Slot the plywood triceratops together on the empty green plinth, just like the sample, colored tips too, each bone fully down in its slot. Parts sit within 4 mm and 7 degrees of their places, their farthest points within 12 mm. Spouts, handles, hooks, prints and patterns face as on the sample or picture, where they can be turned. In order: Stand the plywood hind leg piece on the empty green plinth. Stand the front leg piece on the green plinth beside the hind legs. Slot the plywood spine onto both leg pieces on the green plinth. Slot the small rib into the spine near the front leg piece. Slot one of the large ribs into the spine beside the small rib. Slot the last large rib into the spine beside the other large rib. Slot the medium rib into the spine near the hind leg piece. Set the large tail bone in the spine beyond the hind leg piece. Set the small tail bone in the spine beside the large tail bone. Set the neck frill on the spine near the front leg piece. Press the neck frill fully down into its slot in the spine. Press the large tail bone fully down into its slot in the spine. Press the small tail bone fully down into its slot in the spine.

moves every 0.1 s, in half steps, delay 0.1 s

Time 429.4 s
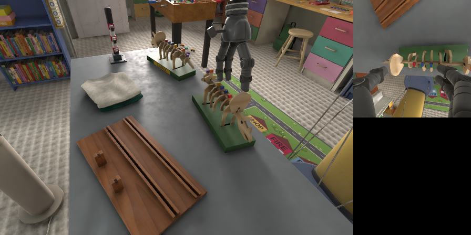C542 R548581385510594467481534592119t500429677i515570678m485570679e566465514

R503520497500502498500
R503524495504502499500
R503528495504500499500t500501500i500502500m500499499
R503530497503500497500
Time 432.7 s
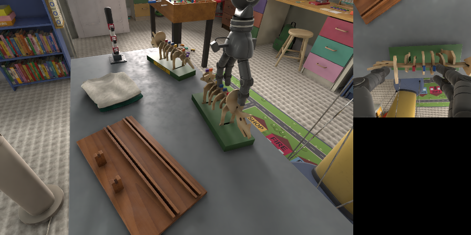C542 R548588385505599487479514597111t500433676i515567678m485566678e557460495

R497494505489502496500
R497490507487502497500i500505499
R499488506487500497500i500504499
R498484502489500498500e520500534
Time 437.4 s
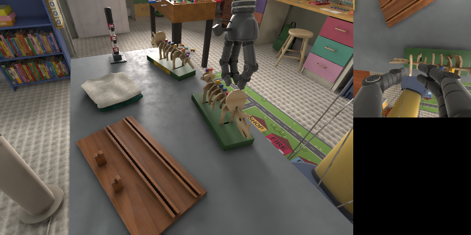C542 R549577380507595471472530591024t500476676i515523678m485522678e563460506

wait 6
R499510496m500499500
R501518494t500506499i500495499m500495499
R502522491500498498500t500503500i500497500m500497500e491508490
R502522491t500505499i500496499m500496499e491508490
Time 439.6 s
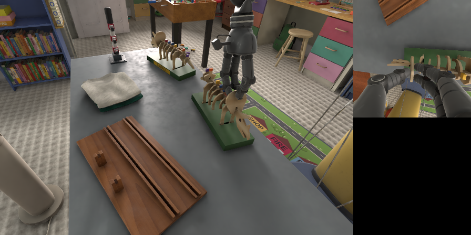C542 R550585376509595471472530591004t500486677i515513678m485513678e559464502

Rt500501500i500499500m500499500
Rt500509496i500494497m500494497
Rt500517491i500488494m500488494
Rt500523488i500483492m500482492
Rm500483492
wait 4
R500502498502498500500
R501504496504498501500
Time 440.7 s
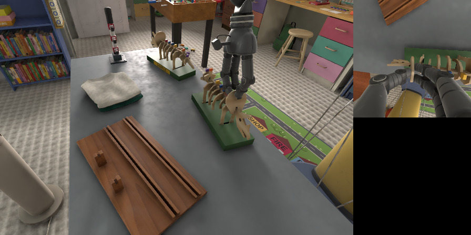C542 R550585376509595471472530591000t500489676i515511677m485511678e559463502

R501504494504498501500
R501504494504498501500
R501504496506498501500
R501504496506498501500
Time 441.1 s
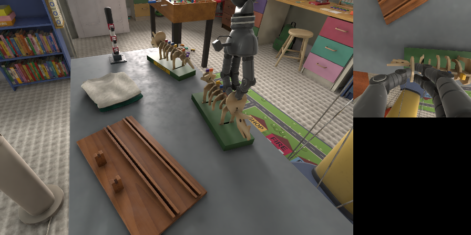C542 R550585375509596474470527591000t500489676i515511677m485511677e557462497

R501506496507498503500
R501506496507500503500
R503504493507500503500
R503504493506500501500
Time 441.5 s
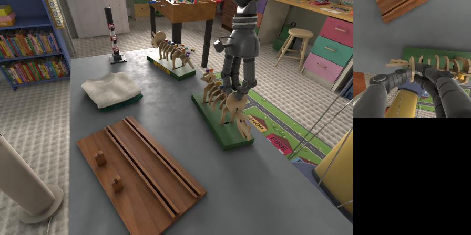C542 R550585375508597479469523593000t500489676i515511678m485511678e556460493

R503504493506500501500
R501504496505500503500
R503504495505500503500
R503504495507500503500
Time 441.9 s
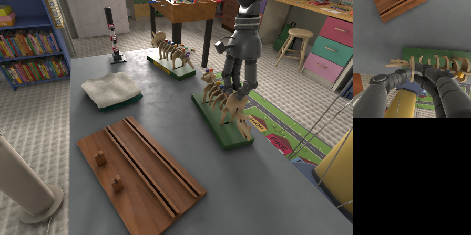C542 R550585374506598483469518593000t500489676i515511678m485511678e554458489

R503504493507500503500
R503504493506500501500
R503504493504500501500
R501504496505500503500
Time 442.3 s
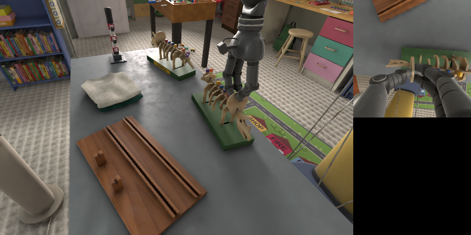C542 R550585373505599487469514594000t500489676i515511678m485511678e553456484

R502504498
hold
hold
hold
Rt500520490i500482492
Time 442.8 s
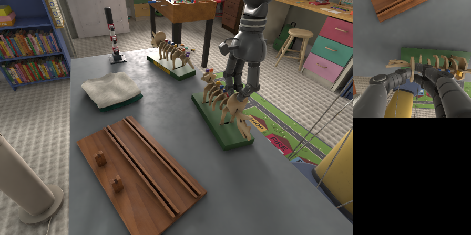C542 R550585373504599489469512594000t500489676i515511678m485511677e553455482

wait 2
R502506498502498500500
R501506496504498501500
R501504496505500503500
R503506495505500503500
R503506495505500503500
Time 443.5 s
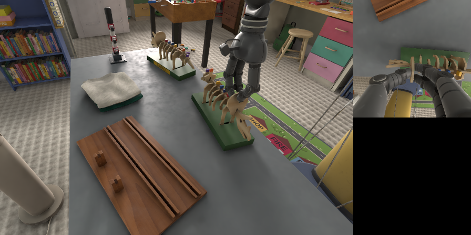C542 R550585372503600492468509594000t500489676i515511678m485511677e552454478

R501504496507500503500
R502506498e498488474
R502506498504500501500
R502506498505500503500
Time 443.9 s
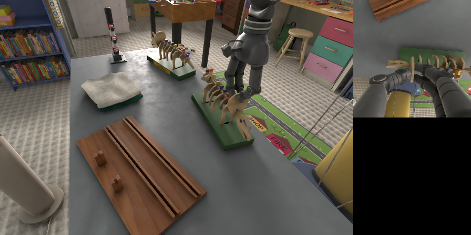C542 R551585371501600496468505595000t500489676i515511677m485511677e551451473

R501506496507500503500
hold
R502506498505498503500
R502506498505498503500
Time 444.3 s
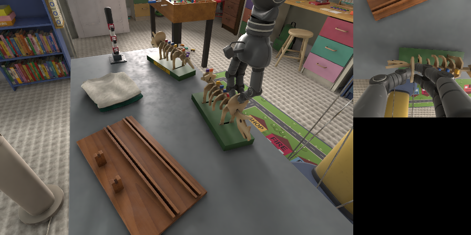C542 R551585371500600499468501595000t500489676i515511677m485511677e551450468

R501506496507500503500
hold
R502506498504500501500
R502506498507500503500
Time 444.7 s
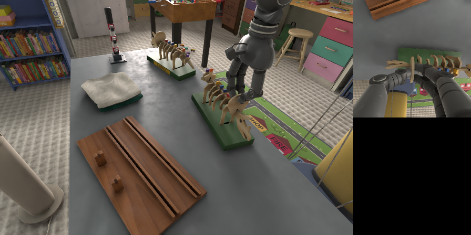C542 R551585370498600503468497595000t500489676i515511677m485511677e550448464

R502506498507500503500
R502506498505500503500
R500506498504500501500
R500506498506500501500
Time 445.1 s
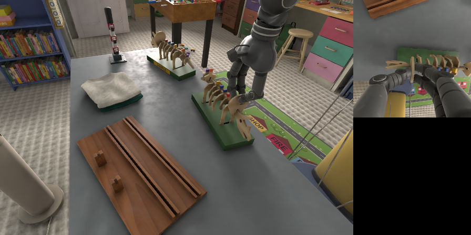C542 R551585370497600507468492594000t500489676i515511677m485511677e549447458

R500506498505500503500
hold
hold
R500506502500500500500
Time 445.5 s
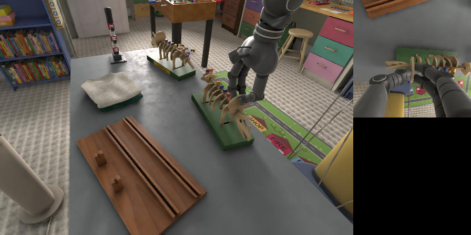C542 R551585369496599510468489594000t500489676i515511678m485511677e549446456

hold
hold
hold
R500508502498500502500
R501508504497500503500
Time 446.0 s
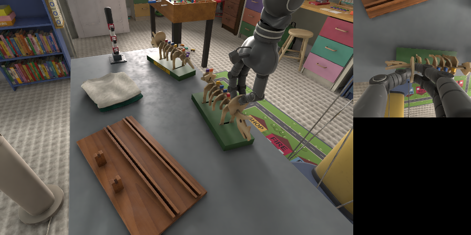C542 R552585369495599510468489594000t500489676i515511677m485511677e549446455

R501510504497500503500
R499510504497500503500
R501510504497498503500
hold
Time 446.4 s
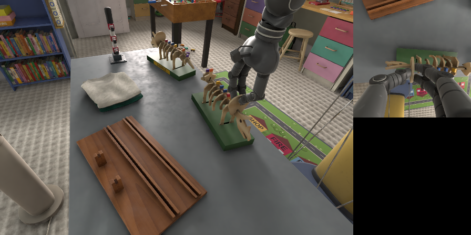C542 R552585369493599508468490594000t500489676i515511677m485511677e549447458

hold
R498510502
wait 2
R498512502
R498514502
hold
R501514504
hold
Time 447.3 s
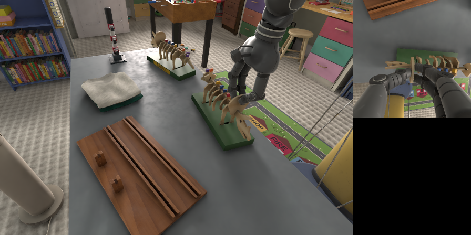C542 R552585370493599507467491594000t500489676i515511677m485511677e549447458

hold
R498514502
hold
hold
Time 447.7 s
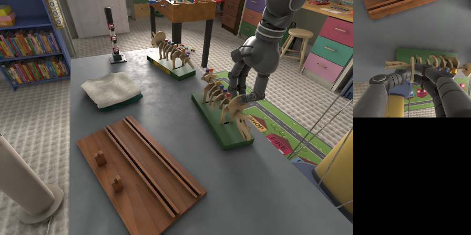C542 R552585370493599507467491594000t500489676i515511677m485511677e549447458

hold
R498516502t500521489i500480491m500483493
R498518502
hold
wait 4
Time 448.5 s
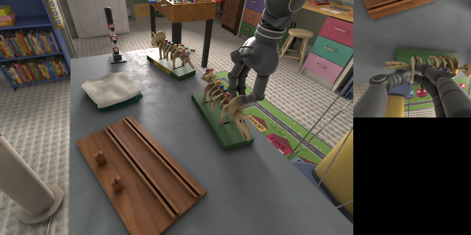C542 R552586370493599508467491594000t500489676i515511677m485511677e549447458

hold
R499520504
R498522502
Rt500523488i500482492m500482492
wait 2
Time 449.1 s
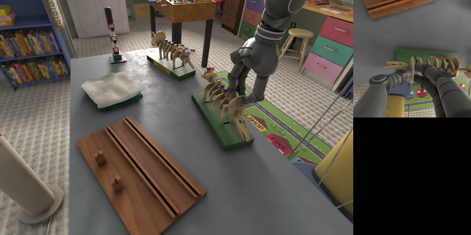C542 R552586369493599508467491594000t500489676i515511677m485511677e549448458

R501518504
hold
hold
hold
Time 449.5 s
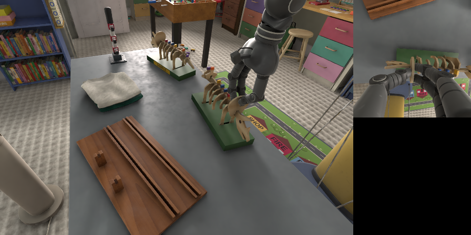C542 R552587370493599507467491594000t500489676i515511677m485511677e549448458

hold
R498512502
R498508502502502500500
Rt500522489i500483492m500483493
R500508500504500499500
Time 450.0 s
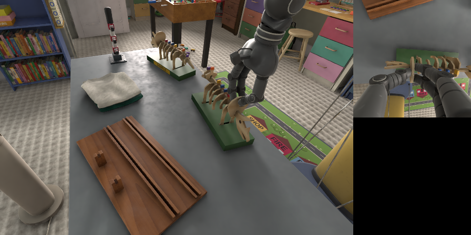C542 R552587369493599508468490594000t500489676i515511677m485511677e549448457

R500506500504500499500
R498506498506500499500
R498506498
R498506498504502499500
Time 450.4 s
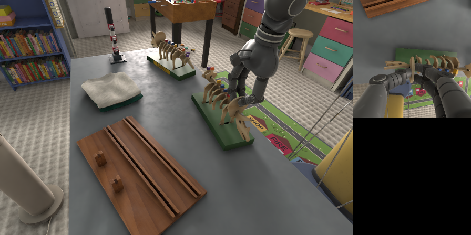C542 R551587369494599512468487594000t500489676i515511677m485511677e549447453

R500506498503502497500
R500506498503500497500
R500506500504500499500
hold
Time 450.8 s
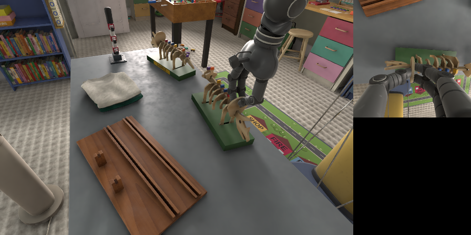C542 R551587369495599514468485594000t500489676i515511677m485511677e548447450

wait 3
Rt500511496i500491497m500491497
Rt500499500i500499500m500499500
Rt500499500i500501500m500501500
Rt500498500i500503500m500503500
Rt500497500i500504500m500504500
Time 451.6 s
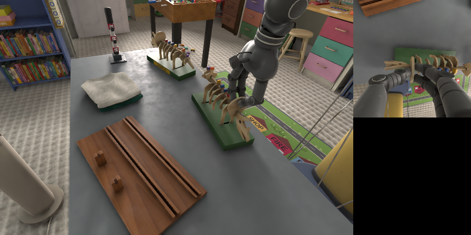C542 R552587369495599515469484594004t500487676i515513678m485513678e548447450

Rt500496500i500504500m500504500
Ri500502500
Rt500497500i500502500
Rt500498500m500501500
Rt500498500m500501500
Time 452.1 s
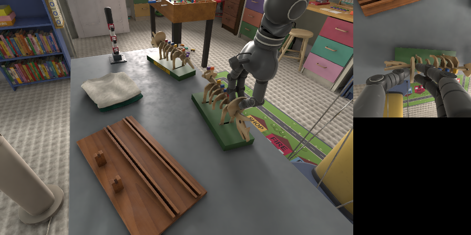C542 R551587369495599515469485594013t500481676i515518678m485517678e548447450

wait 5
R498502502
R499502504
hold
R500502502
hold
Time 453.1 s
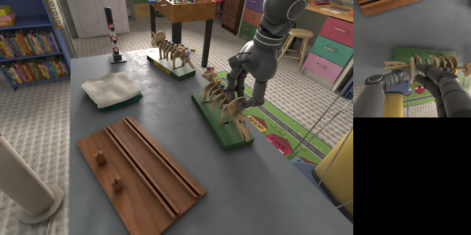C542 R551587369495599515469485594014t500481676i515518678m485518678e548447450

R500500500t500495500i500505500m500505500
R500490502t500487500i500513500m500513500e505486505
R500480502t500480500i500521500m500521500e510478506
R500472502t500475500i500525500m500525500e512474506
R500472500t500474500i500527500m500527500
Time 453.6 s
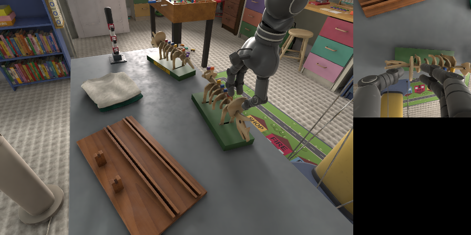C542 R551583369495599515469485594053t500461677i515537678m485537678e550444451

R500470500t500473500i500528500m500528500
R500472502t500476500i500525500m500525500
R499472506498500498500t500484500
R498476509496502499500
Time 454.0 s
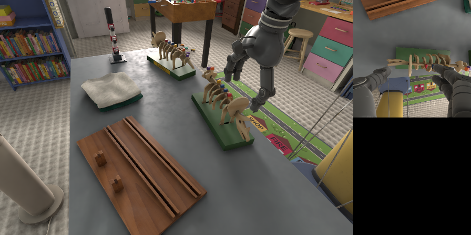C542 R551577369495599514469485594114t500431677i515567679m485567679e552440453

R497486513493502497500
R498496517493504497500
R496504519493504495500
R496506519491504496500
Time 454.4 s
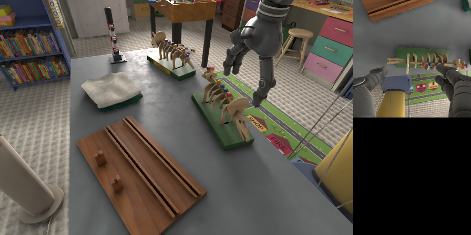C542 R551575372497600510471490595118t500429677i515570678m485570678e553441462

R495508522491504496500
R497506521491504498500
R496506519491504498500
R496506519491504498500
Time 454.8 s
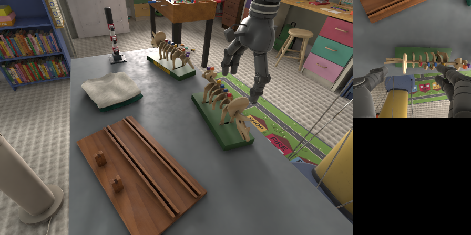C542 R550575376500600503473497596118t500429677i515570678m485570678e554444472

R496508519491504496500
R496508519491504496500e511510547
R496506519491504498500
R496506519491504498500
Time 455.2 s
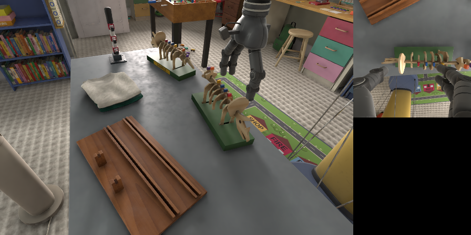C542 R549577379502600497476503597118t500429677i515570678m485570678e556447482

R496508519491504498500
R494508520491504498500
R496506519491504498500
R496506519491504496500
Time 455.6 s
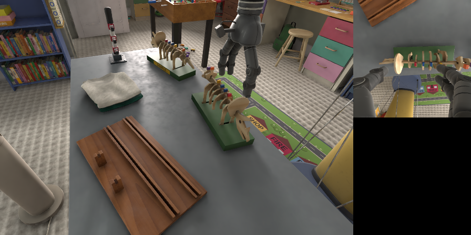C542 R548578383503600491479510597118t500429677i515570678m485570678e558451492

R496506519491504498500
R496508517491504498500
R498506511
hold
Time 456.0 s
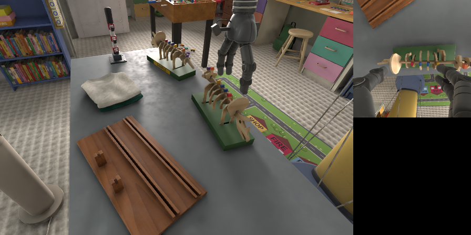C542 R548578386505599485482516597118t500429677i515570678m485570678e561455500

hold
R500502500
hold
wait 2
R500512502498500498500
